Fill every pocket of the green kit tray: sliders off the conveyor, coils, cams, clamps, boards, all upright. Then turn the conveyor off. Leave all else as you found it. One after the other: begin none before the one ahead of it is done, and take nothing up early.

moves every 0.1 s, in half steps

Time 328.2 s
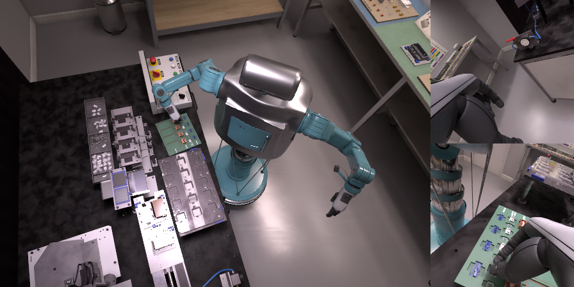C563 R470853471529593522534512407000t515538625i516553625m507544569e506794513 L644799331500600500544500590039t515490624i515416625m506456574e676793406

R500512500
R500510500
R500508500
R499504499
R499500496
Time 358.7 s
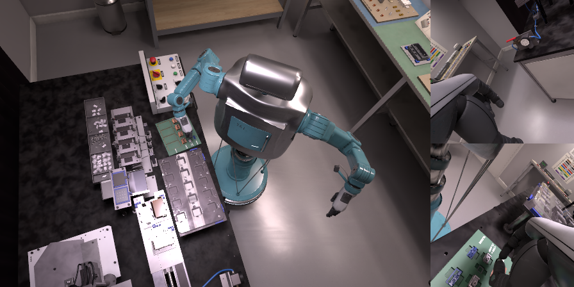C563 R482849443500600499543500410000t518535607i519556608m506544568e507784520 L644799331500600500544500590039t515490624i515416625m506456574e676793406

R504542504
R501520501
hold
hold
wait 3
R497498500
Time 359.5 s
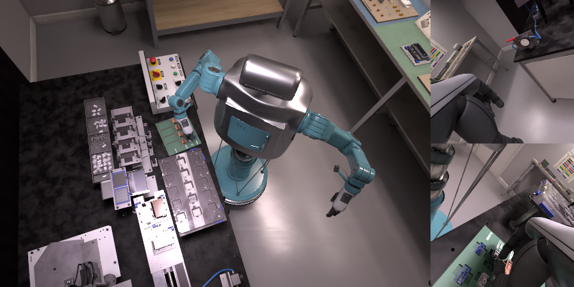C563 R482853444500600500543500410000t518535607i519556608m506544568e508786519 L644799331500600500544500590039t515490624i515416625m506456574e676793406

hold
hold
hold
R501510499500498500500
R501520499
R500524500499498501500
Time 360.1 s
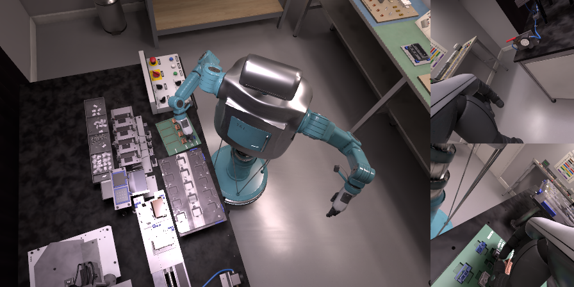C563 R482855443500600500543500410000t518535607i519556608m506544568e508787519 L644799331500600500544500590039t515490624i515416625m506456574e676793406

R500522500
R500516500
R500512500
R500510500
R501510499
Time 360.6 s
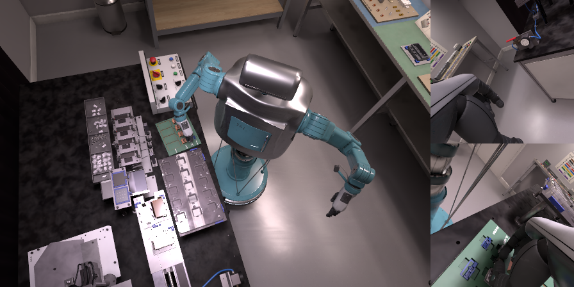C563 R482859443499600499544499410000t518535607i519556608m506544568e508788518 L644799331500600500544500590039t515490624i515416625m506456574e676793406

hold
hold
hold
hold
hold
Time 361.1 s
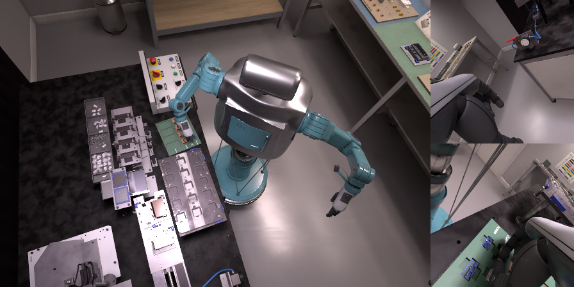C563 R482860443499600499544499410000t518535607i518556608m506544568e508789518 L644799331500600500544500590039t515490624i515416625m506456574e676793406

hold
R501502501
hold
hold
R499500501501500499500t499501499i500498499
Rt501500500i500499500
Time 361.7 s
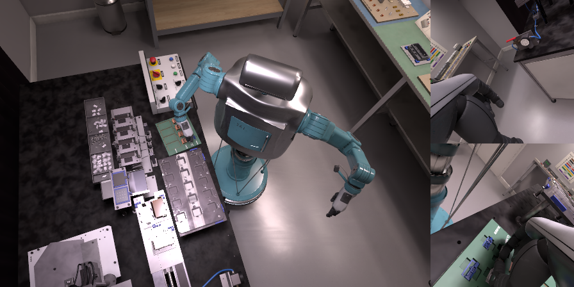C563 R482860443499600499544499410000t518535607i518556608m506544568e508789518 L644799331500600500544500590039t515490624i515416625m506456574e676793406

R500498500t500499500i500501500
R500492500t500498500i500502500
R500482500t500497500i500503500
R500472500t500498500i500503500m500500502
R499458499t499500500m500500505
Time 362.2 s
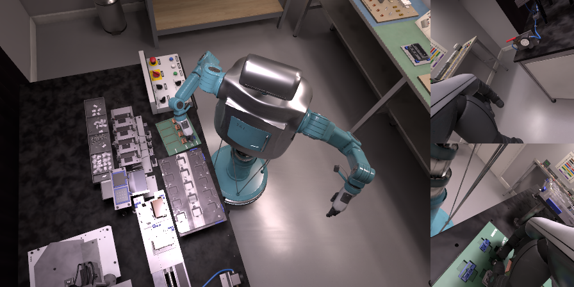C563 R482857443500600500544500410004t518533607i518559608m506544568e508787519 L644799331500600500544500590039t515490624i515416625m506456574e676793406

R495440494t500501500m500500505e493484510
R486422483m500500504e479488506
R475410471e453494497
R460410458
R451416448m500500501
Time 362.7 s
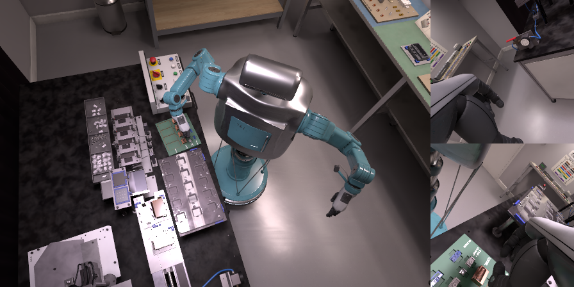C563 R477836438500600500544500410003t518534607i519560608m506544573e498784519 L644799331500600500544500590039t515490624i515416625m506456574e676793406

R443426439
R436434434
R427442434500508500500
R423446435500516500500
R418452439500522500500
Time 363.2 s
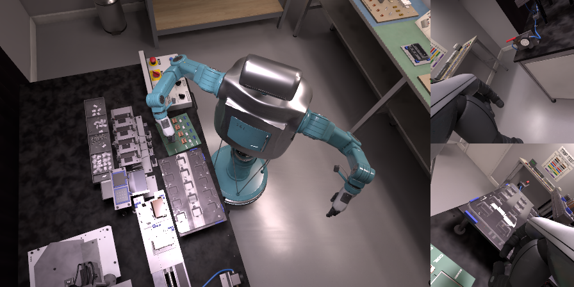C563 R459819421500600500539500408003t518534607i518560608m506544574e470785507 L644799331500600500544500590039t515490624i515416625m506456574e676793406

R414458444500526500500
R407464450499530501500
R401470456499530501500
R396474466499530501500
R392478475500528503500
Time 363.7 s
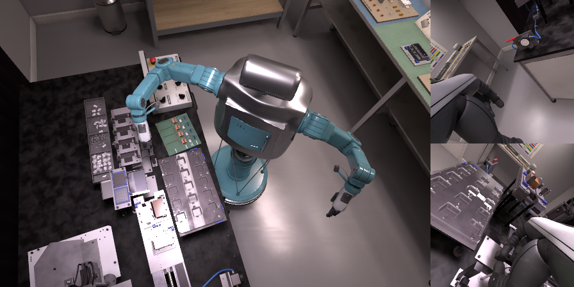C563 R434809408501600500514500401003t518534607i518560608m506544574e453777495 L644799331500600500544500590039t515490624i515416625m506456574e676793406

R391484487500528503500
R390490497500530500500
R389496508500530500500
R388502518500528503500
R390508526500528503500
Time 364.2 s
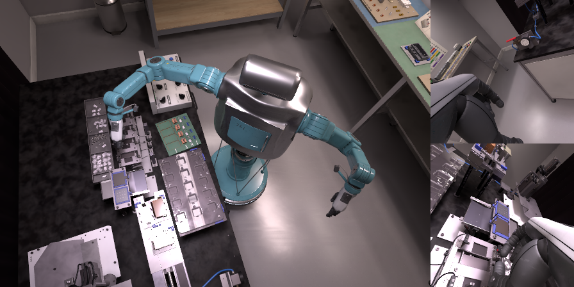C563 R404806408501600500487500401003t518534607i519560608m506544574e445768489 L644799331500600500544500590039t515490624i515416625m506456574e676793406

R393514532500528503500e482470484
R396522535500528503500
R400530539501528501500
R411542540500528500500
R427550536501524501500
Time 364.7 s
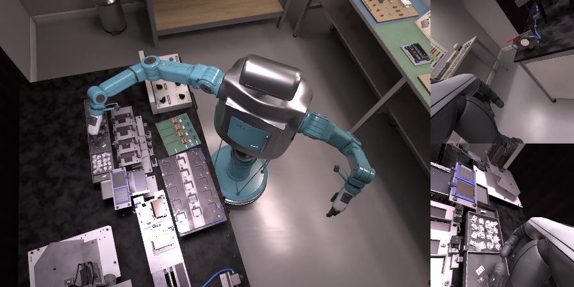C563 R377812417501600500462500408003t518534607i519560608m506544574e441763482 L644799331500600500544500590039t515490624i515416625m506456574e676793406

R456554520501518501500
R481550506501512501500
R496534501
hold
hold
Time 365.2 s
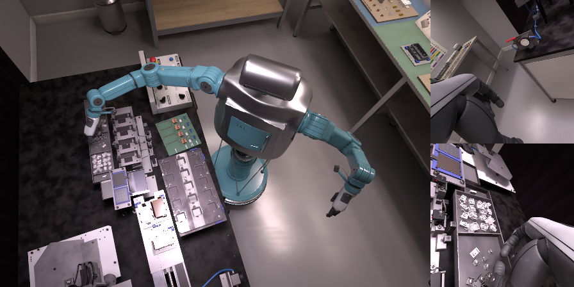C563 R371821420501600500453501412003t518534607i519560608m506544574e441768478 L644799331500600500544500590039t515490624i515416625m506456574e676793406

hold
R513518493499500501500
R524534488
R524544488
R514540492500502503500
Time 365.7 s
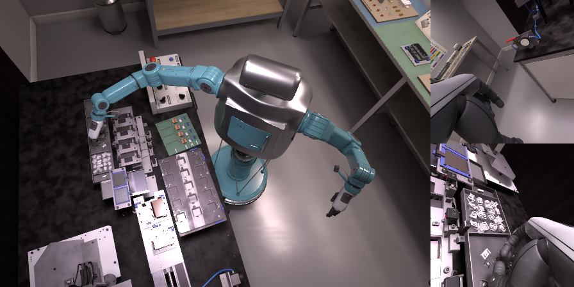C563 R374826418500600500453500412003t518534607i518560608m506544574e442770480 L644799331500600500544500590039t515490624i515416625m506456574e676793406

R506530495
R501520499500500500500
R500512500
R500508500
R500504500
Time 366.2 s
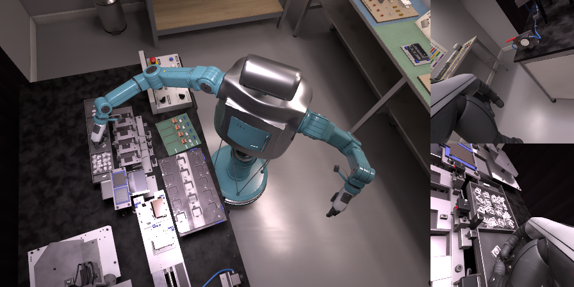C563 R375832417499600500452500412003t518534607i518560608m506544574e443773479 L644799331500600500544500590039t515490624i515416625m506456574e676793406

hold
Rt500502500i500497500
Rt500504500i500494500
Rt500504500
Ri501494499
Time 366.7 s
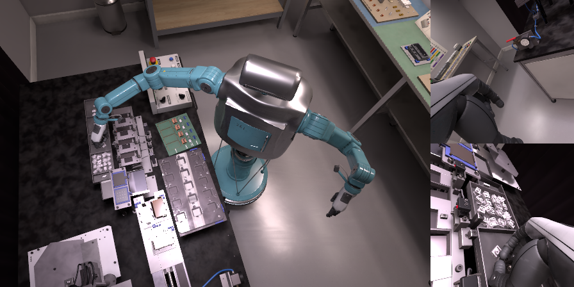C563 R375833417499600500452500412000t518536607i518556609m506544574e443773479 L644799331500600500544500590039t515490624i515416625m506456574e676793406

Rt500499499i500498498
Rt500501498i501497498m500500497
hold
Rt500503498m500500497
Rm500500497
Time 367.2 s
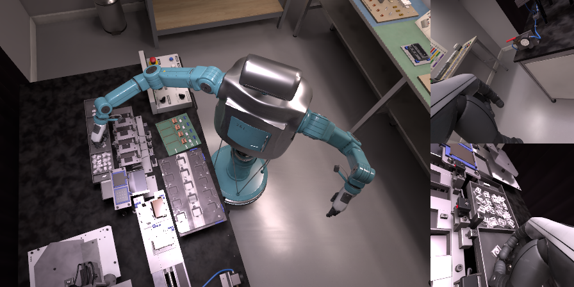C563 R375833417499600500452500412000t518535606i519555608m507544571e443773479 L644799331500600500544500590039t515490624i515416625m506456574e676793406

Rm500500497
Rm500500497
hold
R500496500
R500492500
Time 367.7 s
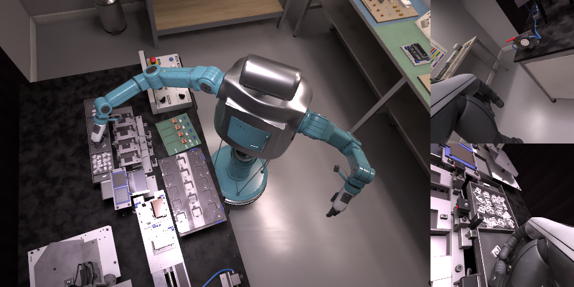C563 R375832417500600500452500412000t517535606i519555608m507544568e443773479 L644799331500600500544500590039t515490624i515416625m506456574e676793406

R500484500
R500478500
R500470500
R500460500500498500500
R506446503500492500500
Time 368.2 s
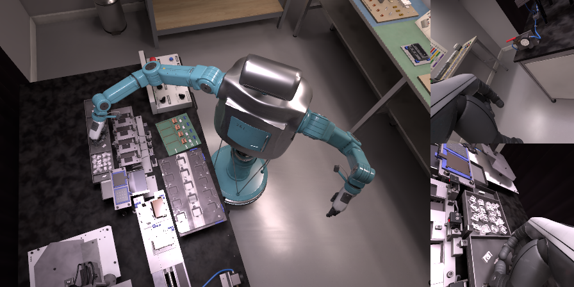C563 R376824417499600500453500412000t517535606i519555608m507544567e442769481 L644799331500600500544500590039t515490624i515416625m506456574e676793406

R514436506500484500500
R532438511499480499500e506476530
R550442516499476499500e517502536
R567450522501474499500e530528541
R584462531501472499500e538544544
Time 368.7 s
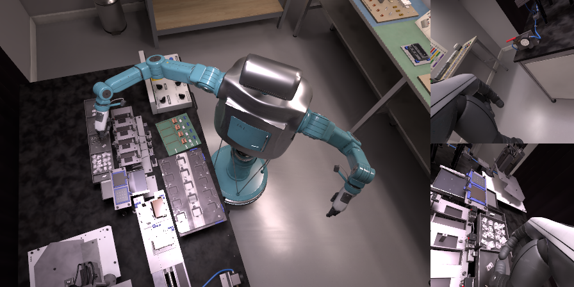C563 R388809421499600500473499404000t517536606i519555608m507544567e446767490 L644800331500600500544500590039t515490624i515416625m506456574e676793406

R597478536501470499500e547546547
R601490537501468499500
R602500539500468497500
R602508539500470497500t502503499
R602516536500470497500
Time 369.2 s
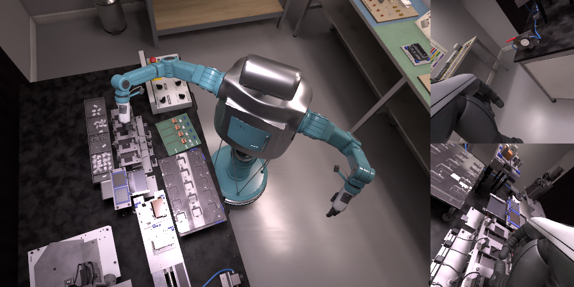C563 R415807432499600500500500400000t518535606i519555608m507544567e460779501 L644799331500600500544500590039t515490624i515416625m506456574e676793406

R601522534500468497500
R601526534500468497500
R601530534500468497500
R599536533500468497500
R597542533500468497500
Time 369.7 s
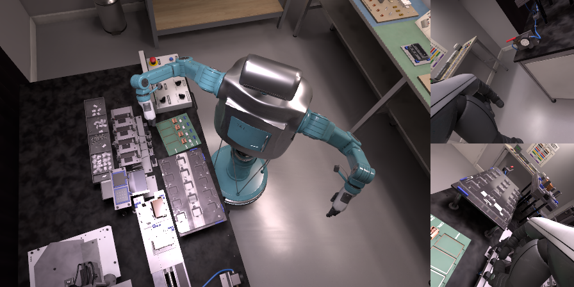C563 R441815441499600500529500404000t519536606i519555608m507544567e477787510 L644799331500600500544500590039t515490624i515416625m506456574e676793406

R595546531500470497500
R592550531500476497500
R588556530500484500500
R585560530
R580566527
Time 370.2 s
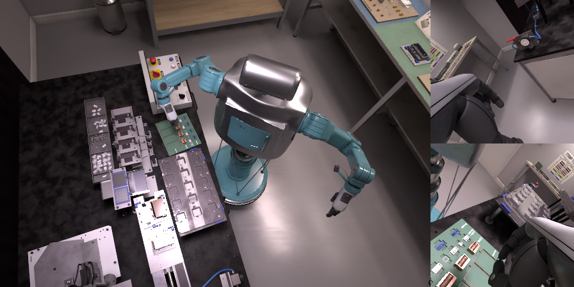C563 R465830450499600499543500410000t519536606i519555608m507544567e501790516 L644799331500600500544500590039t515490624i515416625m506456574e676793406

R573574525
R560580520e575492504
R545582516e548492502
R528574509
R513556505
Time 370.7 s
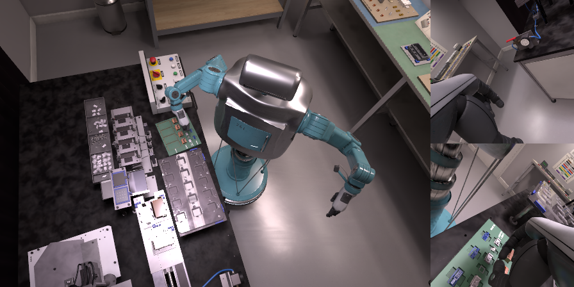C563 R477850454499600500543500410000t519536606i519555608m507544567e519790516 L644799331500600500544500590039t515490624i515416625m506456574e676793406

R504536502
hold
hold
hold
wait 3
R499500499
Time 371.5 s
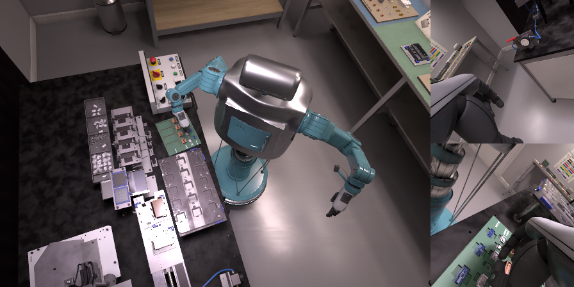C563 R477853454499600500543500410000t519536606i519555608m507544567e519791515 L644799331500600500544500590039t515490624i515416625m506456574e676793406

hold
hold
hold
R500510500
R501520499499500499500
R501522499
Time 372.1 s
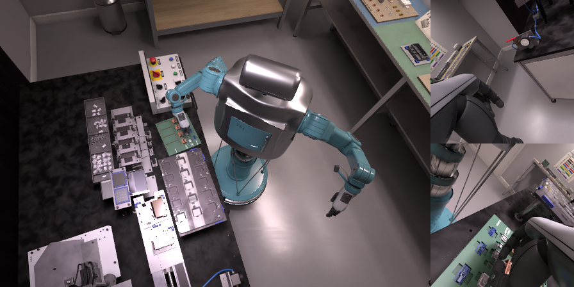C563 R477855454500600499543499410000t519536606i519555608m507544567e519792515 L644799331500600500544500590039t515490624i515416625m506456574e676793406

R500520500
R500516500
R500512500
R500510500
R500510500e491494505
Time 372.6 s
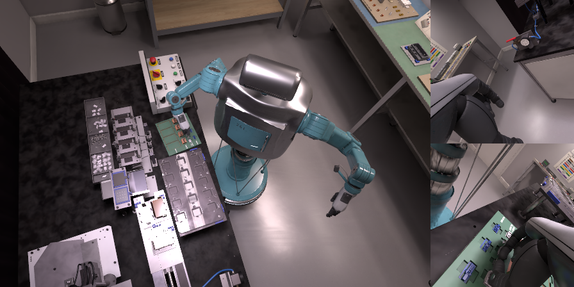C563 R477859454500600499543499410000t519536606i519555608m507544567e519793514 L644799331500600500544500590039t515490624i515416625m506456574e676793406

hold
Rt499502499i500497499
hold
hold
R500502500501500499500t500501499i500499499
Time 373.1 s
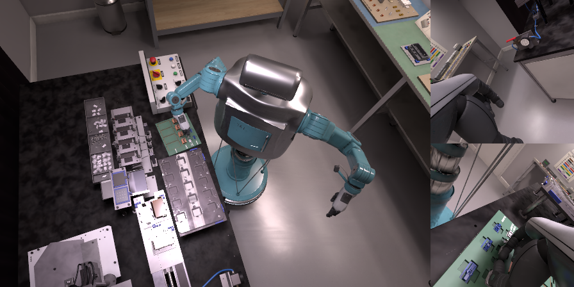C563 R477860454500600499543499410000t519535606i519555608m507544567e518792514 L644799331500600500544500590039t515490624i515416625m506456574e676793406

Rt501500500i501500500
R500500500t500499500i500501500
R500494500t500498500i500502500
R500484503t500497500i499503500
R500472500i499504500m500500503
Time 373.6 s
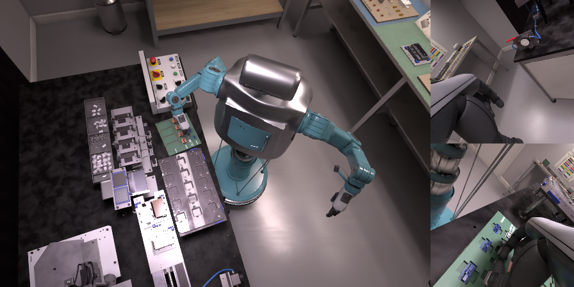C563 R477859454501600500543499410002t519533606i519557608m507544567e517792515 L644799331500600500544500590039t515490624i515416625m506456574e676793406

R499456499t499500500m500500505
R496442496t499501500i500502500m500500502
R486424488i500501500m500500502
R474412478500500500500m500500502
R461410468e439500502
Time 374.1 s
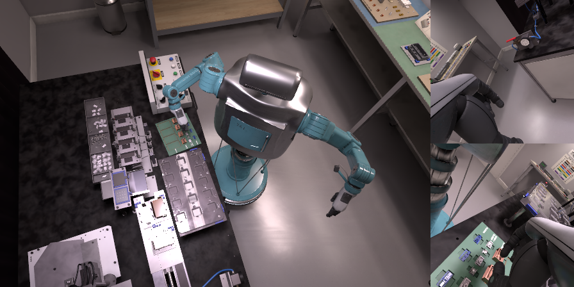C563 R474841451500600500543500410004t518533606i518560608m507543572e513787519 L644799331500600500544500590039t515490624i515416625m506456574e676793406

R452416457m500500502
R442424450
R432432446500502500500
R427440445500510500500
R425448447500520500500
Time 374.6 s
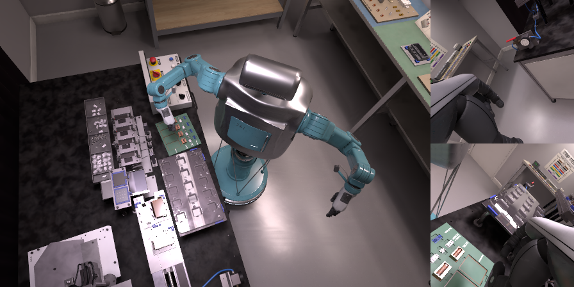C563 R461823440500600500542500409004t518533606i518560608m507543574e487788514 L644799331500600500544500590039t515490624i515416625m506456574e676793406

R424456451500530500500
R421462454499536501500
R418466456499538501500
R416470461499538501500
R412476465499538501500
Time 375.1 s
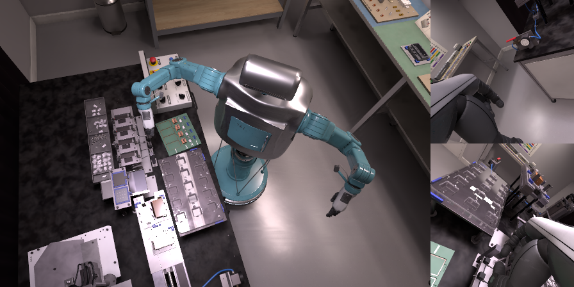C563 R437811426501600500510500401004t518533606i518560608m507543574e469786505 L644799331500600500544500590039t515490624i515416625m506456574e676793406

R410480469501538501500
R407482474501538501500
R404486480499538501500
R404492486499538501500
R404494491500538503500
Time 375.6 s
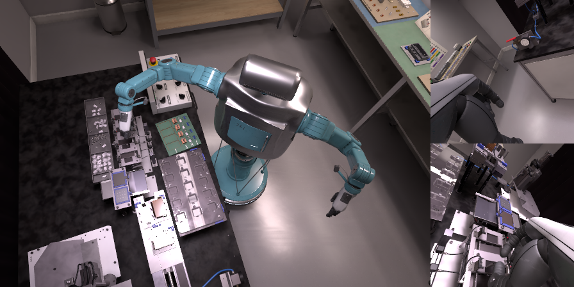C563 R412807419501600500475500403004t518533606i518560608m507543574e456779497 L644799331500600500544500590039t515490624i515416625m506456574e676793406

R403498496500538503500
R401504500500538503500
R401510505501538501500
R402516510501538501500
R406524511499536501500e471464475
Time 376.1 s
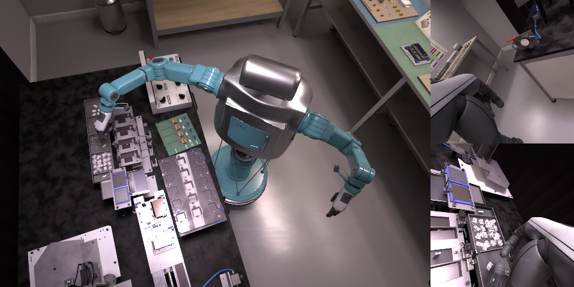C563 R388807419501600500446501416004t518533606i518560608m507543574e447771490 L644799331500600500544500590039t515490624i515416625m506456574e676793406

R410532516500536503500
R422542516501536501500
R437550512501532501500
R462550509500522503500
R483544502500514503500
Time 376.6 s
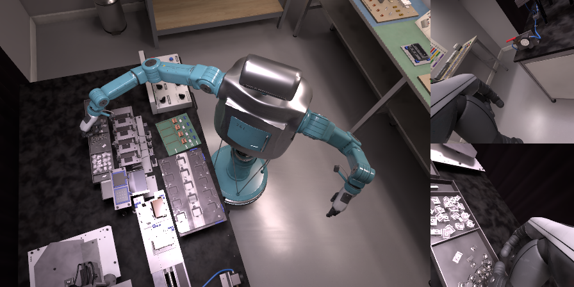C563 R367818422501600500422500438004t518533606i518560608m507543574e442766482 L644799331500600500544500590039t515490624i515416625m506456574e676793406

R497530500
hold
R501504501500500500500
hold
R501502499
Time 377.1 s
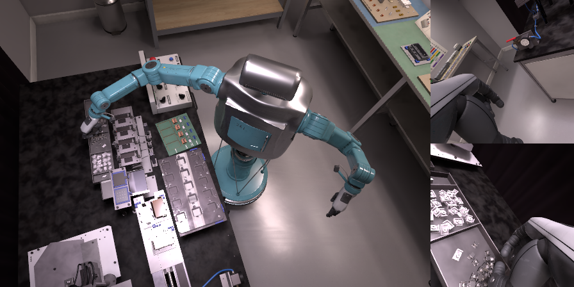C563 R367821423500600500420500440004t518533606i518560608m507543574e442768482 L644799331500600500544500590039t515490624i515416625m506456574e676793406

R506508492500502500500
R510518485500504500500
R513530482500504500500
R512534483501506501500
R507532488
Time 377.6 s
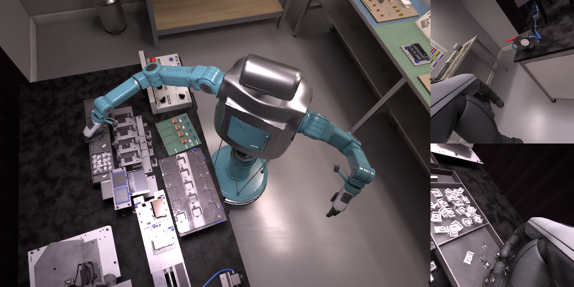C563 R369827419500600500418500443004t518533606i518560608m507543574e443771481 L644799331500600500544500590039t515490624i515416625m506456574e676793406

R504526493500502500500
R501520499
R501516501
R500512500
R500508500
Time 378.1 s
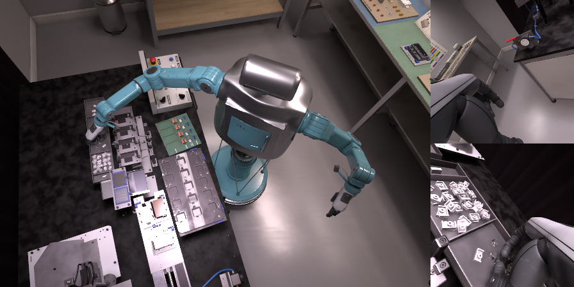C563 R370832419500600500417500444004t518533606i518560608m507543574e444774479 L644799331500600500544500590039t515490624i515416625m506456574e676793406

hold
hold
Rt500502500i500497500
Rt500505500i501495500
Ri501495500
Ri501495500
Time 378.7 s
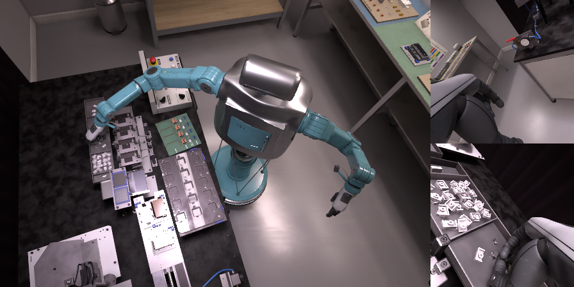C563 R370832418500600500417500444000t518537606i519557608m507543574e444775479 L644799331500600500544500590039t515490624i515416625m506456574e676793406

Rt500498499i500499499
Rt500500498i500497498m500500499
Ri500498498m500500497
Rt500502499i500498499
Rm500500497
